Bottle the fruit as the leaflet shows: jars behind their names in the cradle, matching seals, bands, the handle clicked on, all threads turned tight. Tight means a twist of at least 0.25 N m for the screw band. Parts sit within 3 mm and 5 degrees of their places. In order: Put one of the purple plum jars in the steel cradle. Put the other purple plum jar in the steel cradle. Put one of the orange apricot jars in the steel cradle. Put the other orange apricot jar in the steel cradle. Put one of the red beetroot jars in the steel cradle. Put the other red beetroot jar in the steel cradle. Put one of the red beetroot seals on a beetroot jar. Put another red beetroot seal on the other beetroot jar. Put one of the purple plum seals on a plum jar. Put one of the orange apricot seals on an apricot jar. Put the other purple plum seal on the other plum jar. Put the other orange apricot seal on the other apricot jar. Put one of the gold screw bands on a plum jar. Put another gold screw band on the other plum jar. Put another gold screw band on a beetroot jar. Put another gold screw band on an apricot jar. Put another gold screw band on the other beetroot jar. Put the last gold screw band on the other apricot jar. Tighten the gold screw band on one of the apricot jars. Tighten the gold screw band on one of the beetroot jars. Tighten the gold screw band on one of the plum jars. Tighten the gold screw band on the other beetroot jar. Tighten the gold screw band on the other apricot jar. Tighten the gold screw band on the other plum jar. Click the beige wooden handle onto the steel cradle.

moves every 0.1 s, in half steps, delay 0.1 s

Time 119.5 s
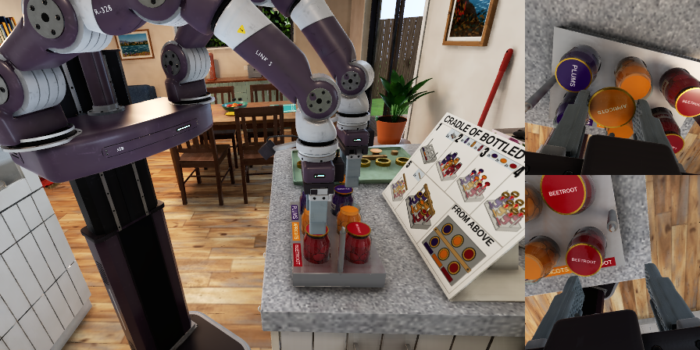C525 R524577363501600500494500400068e467478370 L547577400500600501498501400048e504469425

L495498466498506499500
hold
L498498499
hold
L497500500
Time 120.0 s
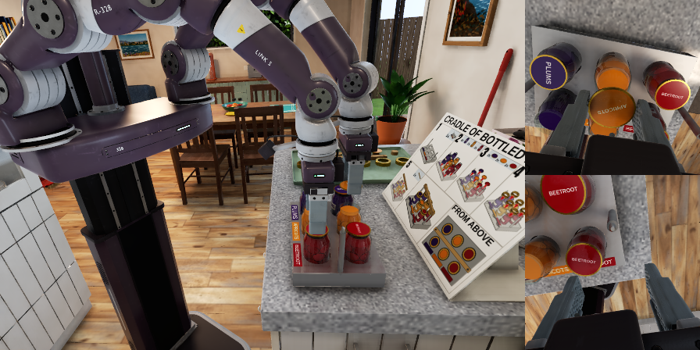C525 R523576363501600500494500400068e467478370 L547577394501600500494500400048e504471420

L498514499
L498532499499500502500
L498544499
L498548499
L497538500
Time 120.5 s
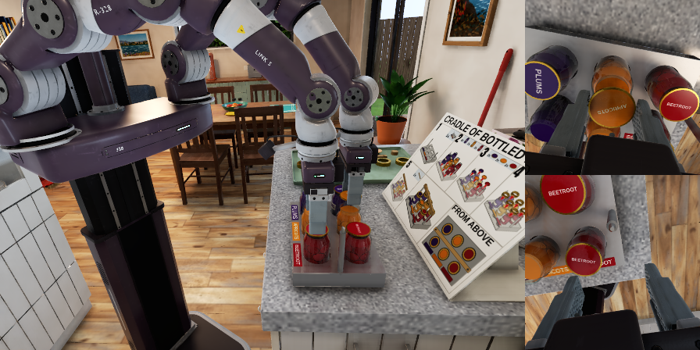C525 R524576363501600500494500400068e467478370 L548585394500600500494500400048e506476420

L497526500
L496514499
L496506499
hold
hold
